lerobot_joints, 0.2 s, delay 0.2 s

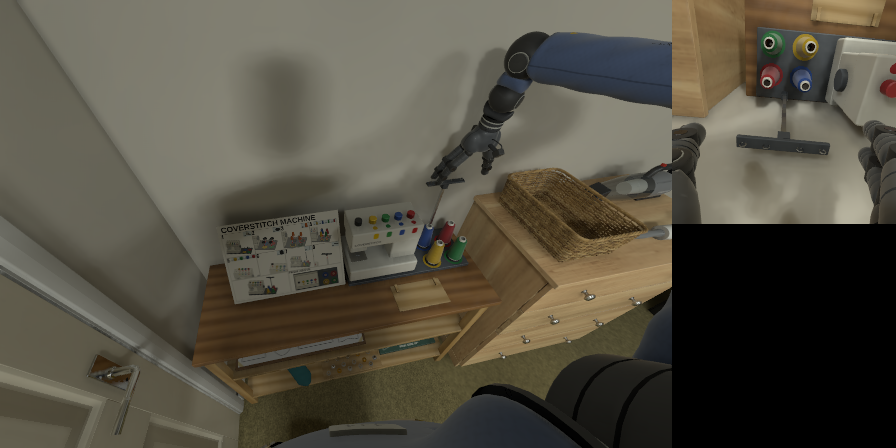R joints 119 68 -120 97 -78 5 28, 751 -602 383, 15 0 -99, 0 100 0, 152, tips 0 -92 177, 15 90 178, -15 91 178. Torso joints 820. Base. Camera 135 -27 878, 69 -15 -71, -22 -98 0
{"j1.pos": 118.6, "j2.pos": 67.7, "j3.pos": -119.6, "j4.pos": 97.3, "j5.pos": -78.2, "j6.pos": 5.5, "j7.pos": 27.9, "grip.pos": 100, "thumb_x.pos": 0.0, "thumb_y.pos": -91.9, "thumb_z.pos": 176.7, "index_x.pos": 15.2, "index_y.pos": 90.5, "index_z.pos": 178.2, "middle_x.pos": -15.2, "middle_y.pos": 91.0, "middle_z.pos": 177.8, "t1.pos": 820.1, "forward.pos": 0.0, "left.pos": 0.0, "turn_left.pos": 0.0}

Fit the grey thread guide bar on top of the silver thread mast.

{"j1.pos": 123.8, "j2.pos": 74.6, "j3.pos": -119.8, "j4.pos": 107.0, "j5.pos": -83.4, "j6.pos": 4.5, "j7.pos": 30.6, "grip.pos": 100, "thumb_x.pos": 0.0, "thumb_y.pos": -91.8, "thumb_z.pos": 176.8, "index_x.pos": 15.2, "index_y.pos": 90.4, "index_z.pos": 178.2, "middle_x.pos": -15.2, "middle_y.pos": 90.9, "middle_z.pos": 177.9, "t1.pos": 820.6, "forward.pos": 0.0, "left.pos": 0.0, "turn_left.pos": 0.0}
